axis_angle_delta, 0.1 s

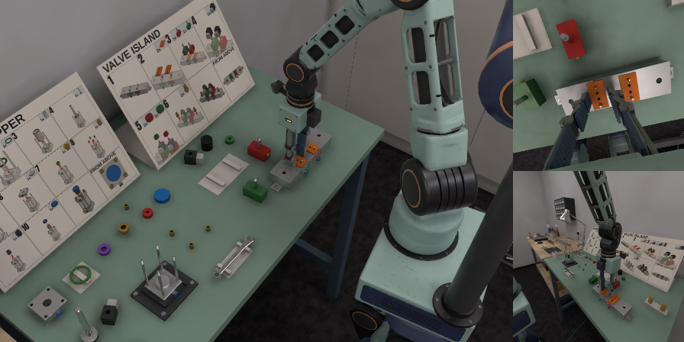R 380 -166 51, -1 1 -100, -14 -99 -1, 37. Base. Camera 8 765 1115, 31 -59 -75, -89 -46 0

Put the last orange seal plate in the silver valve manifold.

position: 0.0 0.1 0.2; rotation: 0.76 0.65 -0.11 0.2
base: 0.0 0.0 0.0
